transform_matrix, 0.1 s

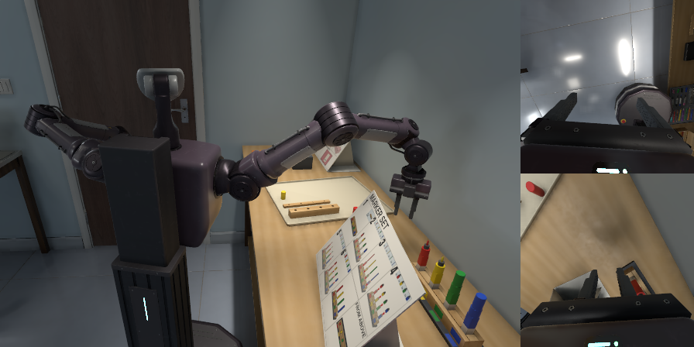R 210 -721 170, -1 0 -100, -30 -96 0, 34. L 404 380 3, 0 0 -100, 0 -100 0, 110. Base. Camera -757 -399 706, 90 14 -41, 17 -99 2
right matrix: 0.955 -0.296 -0.007 0.210 -0.296 -0.955 0.003 -0.721 -0.007 -0.001 -1.000 0.170; gripper: 0.034
left matrix: 1.000 0.000 -0.002 0.404 0.000 -1.000 0.000 0.380 -0.002 0.000 -1.000 0.003; gripper: 0.110
base: 0.000 0.000 0.000

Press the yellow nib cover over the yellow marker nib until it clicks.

right matrix: 0.954 -0.300 -0.001 0.254 -0.300 -0.954 0.002 -0.693 -0.001 -0.001 -1.000 0.163
